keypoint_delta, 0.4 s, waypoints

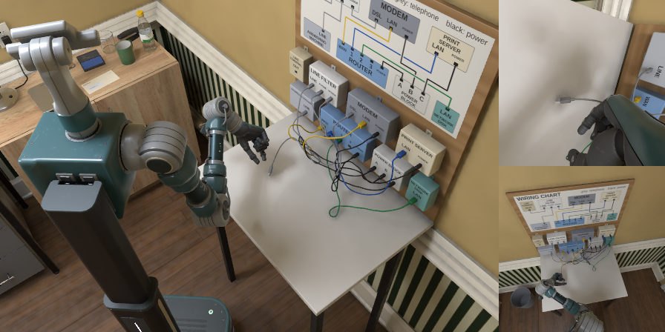R -50 1133 991, 42 58 -70, 52 48 70, 13, tips 16 27 124, 15 66 125, 6 44 74, -10 40 66, -21 39 60. Base. Camera 1248, -6 76 65, 100 8 0

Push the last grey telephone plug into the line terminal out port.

R507554564499481489486488479t500500500i500500500m500500500r500500500l500500500 B500500500
